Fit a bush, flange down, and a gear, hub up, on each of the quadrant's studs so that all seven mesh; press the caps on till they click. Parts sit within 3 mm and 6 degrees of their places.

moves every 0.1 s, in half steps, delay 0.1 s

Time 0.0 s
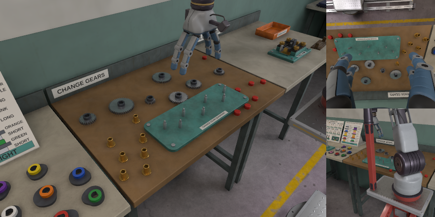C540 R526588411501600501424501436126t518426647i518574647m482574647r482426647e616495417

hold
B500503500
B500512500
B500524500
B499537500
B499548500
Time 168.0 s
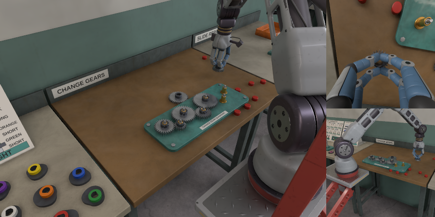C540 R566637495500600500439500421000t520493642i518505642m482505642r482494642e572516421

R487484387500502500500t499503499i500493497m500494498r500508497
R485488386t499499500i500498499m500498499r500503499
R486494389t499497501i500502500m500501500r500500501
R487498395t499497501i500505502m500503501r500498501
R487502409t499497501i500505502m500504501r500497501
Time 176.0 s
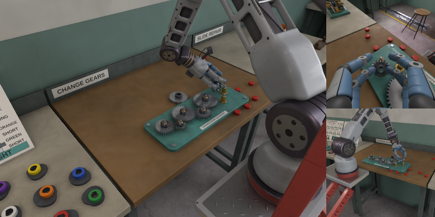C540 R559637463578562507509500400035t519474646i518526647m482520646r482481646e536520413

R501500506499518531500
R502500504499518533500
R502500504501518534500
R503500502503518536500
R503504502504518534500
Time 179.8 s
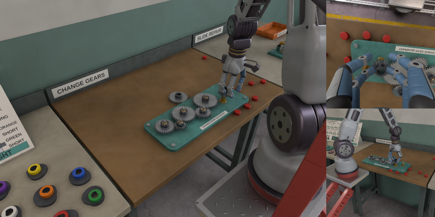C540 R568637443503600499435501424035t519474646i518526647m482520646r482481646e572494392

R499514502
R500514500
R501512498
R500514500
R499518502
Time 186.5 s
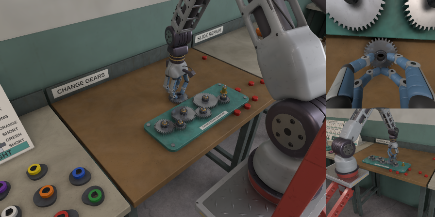C540 R516651460500600500430500429023t519481646i518520646m482505642r482495642e543513409

hold
R500500500
R500484500
R503464499
R518442502
R540432505500502500500
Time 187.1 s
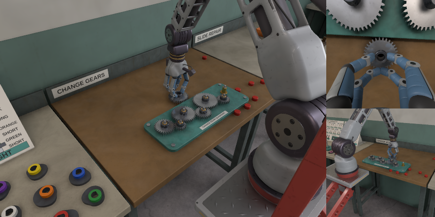C540 R516648460500600500430500429022t519482646i518520647m482505642r482495641e543511407

R573438510500504500500
R596454512500504500500
R612470513498506499500
R615480512499506497500
R615486515
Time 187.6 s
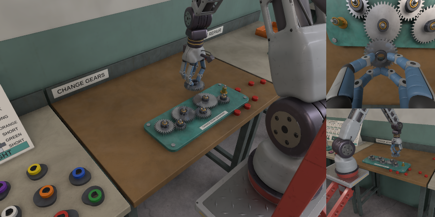C540 R535635462499600500428499431022t519482646i518520647m482505642r482495641e557502402

R611492515500504500500
R599498514500504500500
R580504511i500459476
R552508506499502497500
R529510503
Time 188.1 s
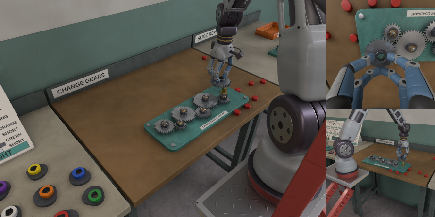C540 R561634465499600500426500433022t519482646i518520647m482505642r482495641e570501402

R513506502
R504502501
hold
hold
R500498500
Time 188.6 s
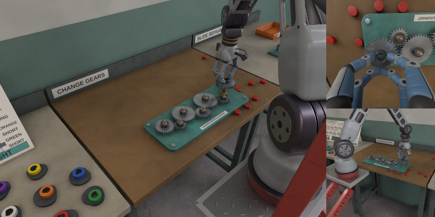C540 R565636466500600500425500434022t519482646i518520647m482505642r482495641e571502404

hold
hold
R500504500500496500500
R500508500500492500500
R500514500
R500514500
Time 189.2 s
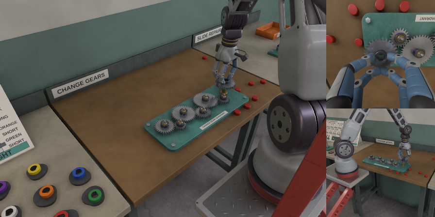C540 R565637466500600500427500432022t519482646i518520647m482505642r482495641e571502405

R500512500
R500510500
R500512500
R500516500
R500516500
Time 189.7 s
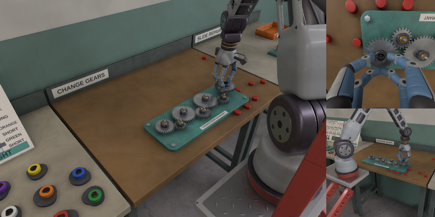C540 R565641466500600500428500431022t519482646i518520647m482505642r482495641e571504407

R500514500
R500512500
R500512500
R500510500
R500506500
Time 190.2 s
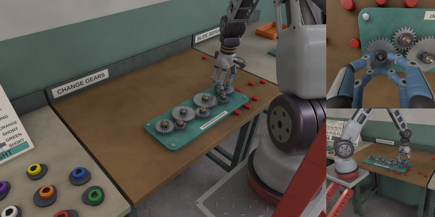C540 R565645466500600500428500431022t519482646i518520647m482505642r482495641e571506410

R500504500
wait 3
Rt500515494i500477491m500487493r500513493
R500498500t500501500i500499500m500499500r500501500
Rt500499500i500501500m500501500r500499500
R500498500
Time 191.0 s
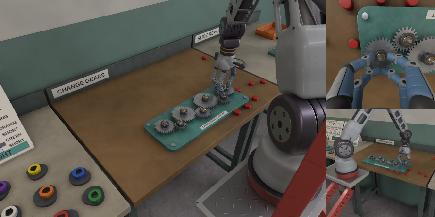C540 R565646466500600500428500431025t519481647i518522647m482506642r482494642e570507410

Rt500500499m500500499r500500499
Rt500500499i500500499
Rt500496499i500504499m500505500r500496500
R500496500t500492500i500507500m500514503r500487503
R500482500t499494501i500505500m500515504r500485504
R503468499500504500500t499498500i500501500m500512503r500487503
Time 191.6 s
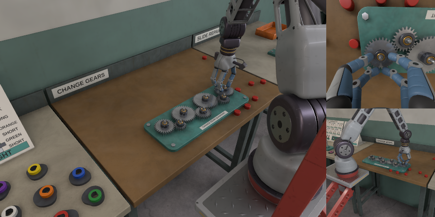C540 R565645466500600500428500431035t519475646i518526646m482512643r482488643e570506410

R509462501500516500500t500501500i500498500m500507502r500492502
R517464507500530500500m500504501
R523474508500536500500
R526482508500538500500
R526490508500538500500m500501500
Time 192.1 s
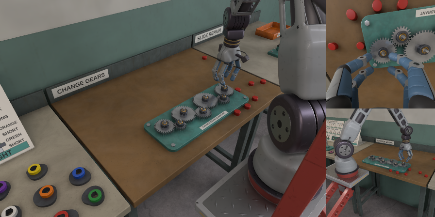C540 R568637467500600500417500445037t519474646i518526647m482525646r482475646e573503405

R525492510500538500500
R525498510500538500500
R526498508500538500500
R524502507499538502500
R523502506499538502500
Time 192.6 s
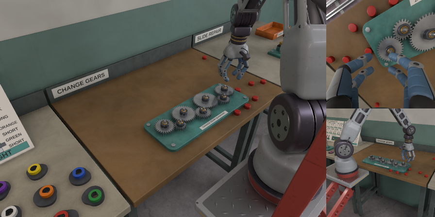C540 R575636469500600500403500476036t519474646i518526647m482526646r482475646e576502405

R523504508500538500500
R523506508501538498500
R522508507500538500500
R522510507500538500500
R522512507500538500500
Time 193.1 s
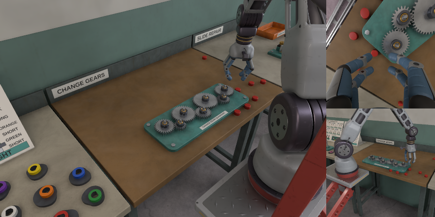C540 R580637471500600500400500510036t519474646i518526647m482526646r482475646e579504407

R520514506500538500500
R520516506500538500500
R520520506500538500500
R515528506500536500500
R514530505500536500500
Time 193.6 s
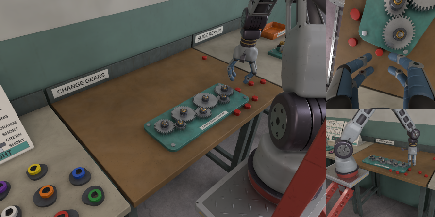C540 R586641473500600500410500543036t519474646i518526647m482526646r482475646e582506411

R509532504500530500500
R506528502500522500500
R502520501500512500500
hold
R500504500
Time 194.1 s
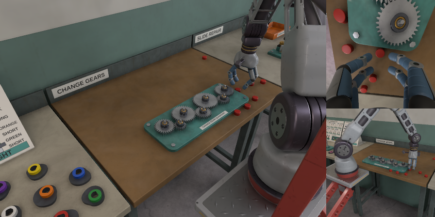C540 R588648474500600500422500562036t519474646i518526647m482526646r482475646e583510415

hold
hold
hold
R499508497t500501500i500498500m500499500r500501500
R499514497m500498500
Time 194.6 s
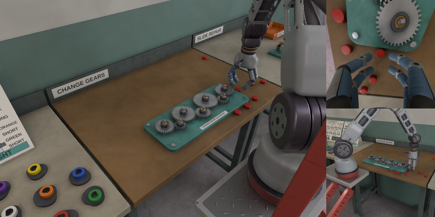C540 R588648474500600500422500562036t519474646i518526647m482526646r482475646e583511415

R499520497t500504499i500493498m500493498r500507498
R500518500t500502500i500499500m500499500r500501500
R500514500t500502500i500496500m500497500r500503500
R500508500t500499501i500502501m500502501r500498501
Rt500500501
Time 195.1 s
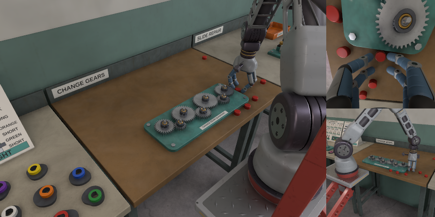C540 R588653473500600500422500562028t519477646i518521646m482522646r482478646e583513418

hold
hold
R500502500t500503500i500496500m500497500r500503500
Rt500506499i500495500m500493500r500506500
R500502500t500506500i500495500m500495500r500504500
Rt500505500i500495500m500495500r500504500
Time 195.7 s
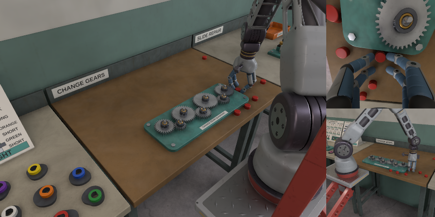C540 R588653473500600500422500562023t519481647i518520647m482519646r482481646e583513418

Rt500499500i500499500m500495500r500504500
Rr500504500
Rt500504498i500495498m500498499r500502499
R500498500t500509497i500491497m500495497r500505497
R499486502500492500500t500512497i500487496m500491496r500509496
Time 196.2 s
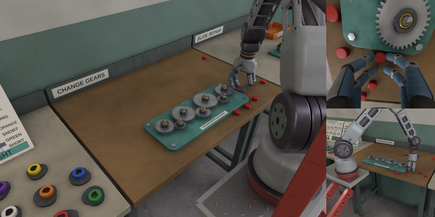C540 R588653473500600500422500562021t519482646i518519647m482513646r482485646e583513418

R497470501500482500500t500510497
R494464498500472500500
R491464496500466500500t500508497i500486495r500501500
R488468497500462500500m500499500r500501500
R486472495500460500500t500505498i500489496m500502501r500498501
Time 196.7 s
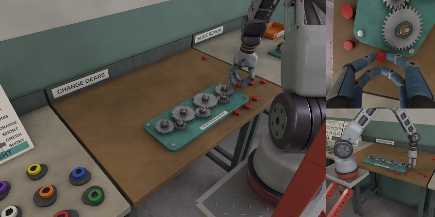C540 R586646473500600500411500545020t519484646i518519647m482506643r482492643e582509414

R483478496500460500500t500503499i500493498m500505502r500495502
R482480495500462500500
R481482492500462500500
R481484492500462500500
R478488493500462500500
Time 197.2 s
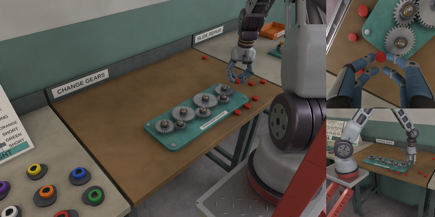C540 R582640471500600500401500511021t519482647i518519647m482511645r482488645e580506410

R477488494500462500500
R477488494500460500500
R477490494500460500500
R477492492500462500500
R475494490500462500500
